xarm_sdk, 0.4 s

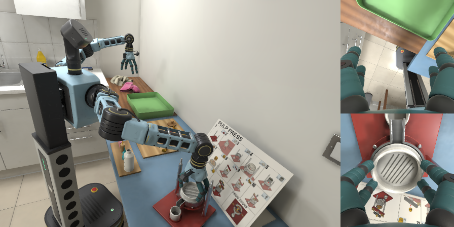R 162 -692 898, 0 1 -100, 5 100 1, 71, tips 19 -44 131, 19 44 131, -19 44 131, -19 -43 131. L 536 198 1132, 0 0 -100, 0 -100 0, 112, tips 19 66 131, 19 -66 131, -19 -66 131, -19 66 131. Base. Camera -354 -947 1508, 70 56 -45, 66 -75 10
right.set_servo_cartesian([162.0, -691.8, 898.1, 179.5, 0.2, 176.9])
right.set_gripper_position(544)
right.move_thumb(19.0, -43.7, 131.1)
right.move_index(18.6, 44.0, 131.1)
right.move_middle(-18.6, 43.6, 131.1)
right.move_ring(-18.6, -43.4, 131.1)
left.set_servo_cartesian([536.2, 198.4, 1131.7, -179.9, 0.1, 0.0])
left.set_gripper_position(850)
left.move_thumb(18.6, 66.1, 131.0)
left.move_index(18.6, -66.1, 131.0)
left.move_middle(-18.6, -66.1, 131.0)
left.move_ring(-18.6, 66.1, 131.0)
base.move(0.0, 0.0, 0.0)

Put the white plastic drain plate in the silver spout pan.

right.set_servo_cartesian([162.4, -691.7, 885.9, 179.5, 0.2, 176.8])
right.set_gripper_position(430)
right.move_thumb(18.7, -31.4, 130.8)
right.move_index(18.6, 22.7, 129.1)
right.move_middle(-18.6, 22.4, 129.1)
right.move_ring(-18.6, -20.8, 128.9)
left.set_servo_cartesian([536.1, 198.8, 1131.7, -179.9, 0.2, 0.0])
base.move(0.0, 0.1, 0.0)
